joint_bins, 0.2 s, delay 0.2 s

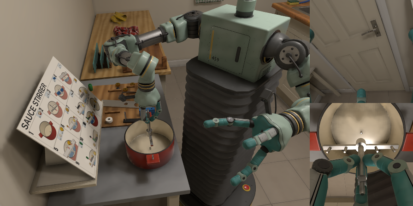R joints 80 27 -76 112 -141 127 12, 441 -92 189, 0 -1 -100, -90 -43 0, 5, tips 0 -11 145, 9 5 146, -9 6 146. L joints 19 48 7 139 63 -68 136, 519 287 394, 94 -34 -7, -33 -94 7, 142, tips 0 82 147, 71 -41 147, -71 -41 147. Torso joints 405. Base. Camera 852 429 788, -51 -60 -62, -74 67 -3

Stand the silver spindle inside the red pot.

128 128 128 128 128 128 128 30 128 128 128 128 128 128 128 128 128 128 128 128 128 128 128 128 255 128 128 128 128 128 128 128 128 128 128 128 128 128
